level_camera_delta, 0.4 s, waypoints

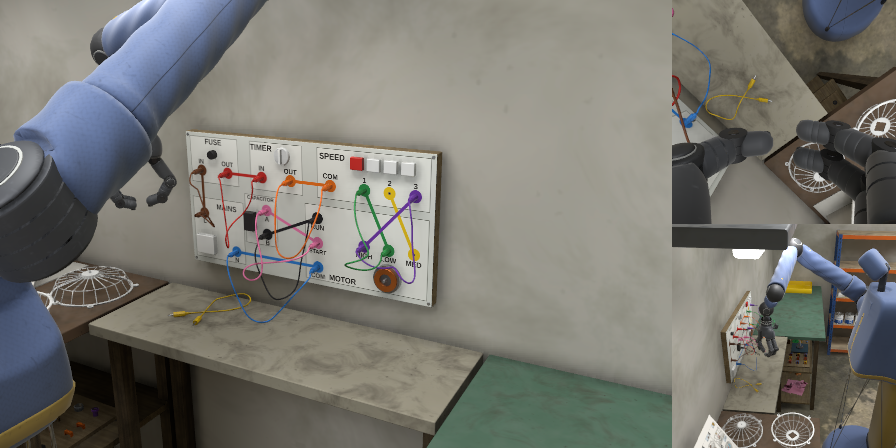R -442 408 1474, -1 100 4, -95 1 -32, 20, tips 0 -22 159, 15 21 160, -15 20 160. Base. Camera 1526, 0 29 96, 100 1 0

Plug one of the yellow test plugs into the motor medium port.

R496575497498417497499t500499500i500500500m500501500 B500500500
